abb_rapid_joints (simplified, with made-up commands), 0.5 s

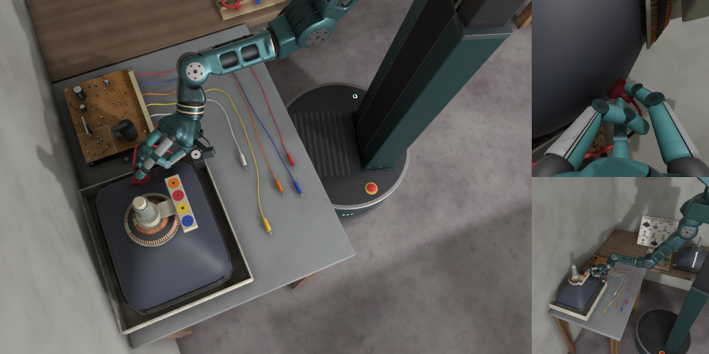R joints -17 25 63 48 -66 -15, 618 307 143, 70 68 -21, 58 -38 72, 23, tips 0 30 106, 13 7 157, -12 7 157. Torso joints 696. Base. Camera 435 657 1066, -8 -32 -94, -99 9 5
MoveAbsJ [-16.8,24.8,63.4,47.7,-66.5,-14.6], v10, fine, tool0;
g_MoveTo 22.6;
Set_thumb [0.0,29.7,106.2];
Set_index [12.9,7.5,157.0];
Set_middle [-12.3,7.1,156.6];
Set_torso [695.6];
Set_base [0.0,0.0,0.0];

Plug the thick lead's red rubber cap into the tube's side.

MoveAbsJ [-16.5,25.1,63.3,47.5,-67.8,-14.5], v10, fine, tool0;
g_MoveTo 5.3;
Set_thumb [0.0,11.9,127.5];
Set_index [9.7,5.9,147.5];
Set_middle [-10.2,6.0,147.6];
